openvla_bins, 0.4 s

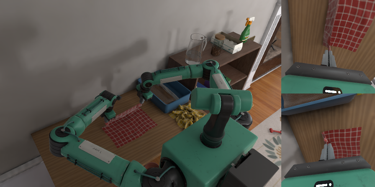R 8 52 1508, -15 64 75, 61 66 -44, 2. L -205 159 1376, -14 64 76, 60 66 -45, 2. Base. Camera 1158, 4 -75 -66

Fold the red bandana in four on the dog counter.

145 154 121 148 118 141 8 145 154 121 147 119 140 6 128 128 128
